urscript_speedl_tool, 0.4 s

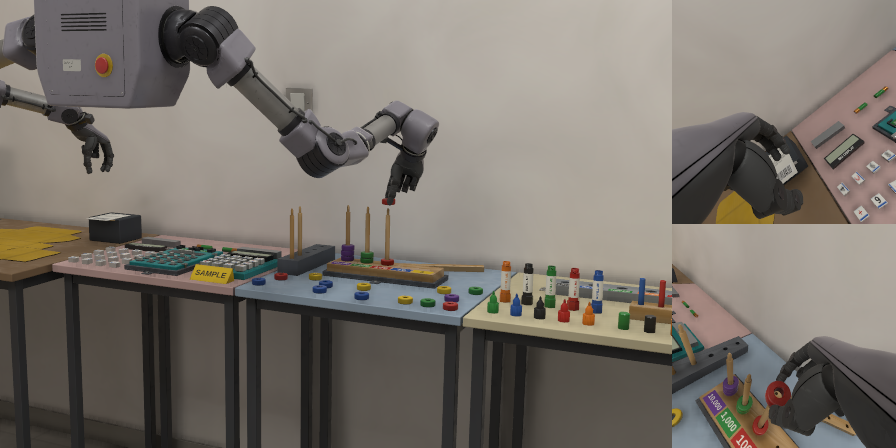R 143 323 2272, -29 96 -2, 8 5 100, 16, tips 14 25 124, 22 68 125, 5 45 63, -12 42 56, -28 40 51. L -683 283 2562, 0 100 0, -47 0 -88, 48, tips 15 -15 124, 23 -78 125, 5 -78 125, -11 -40 66, -27 -38 59. Base. Camera 526, 0 17 99, 100 -1 0

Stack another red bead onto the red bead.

speedl(in_tool([-0.021, -0.007, 0.067, 0.00, 0.00, 0.00]), a=5) # right
rq_move(253) # right
set_thumb([0.000, 0.000, 0.000]) # right
set_index([0.000, 0.000, 0.000]) # right
set_middle([0.000, 0.000, 0.000]) # right
set_ring([0.000, 0.000, 0.000]) # right
set_little([0.000, 0.000, 0.000]) # right
speedl(in_tool([0.000, 0.000, 0.000, 0.00, 0.00, 0.00]), a=5) # left
rq_move(128) # left
set_thumb([0.000, 0.000, 0.000]) # left
set_index([0.000, 0.000, 0.000]) # left
set_middle([0.000, 0.000, 0.000]) # left
set_ring([0.000, 0.000, 0.000]) # left
set_little([0.000, 0.000, 0.000]) # left
set_base([0.000, 0.000, 0.000])
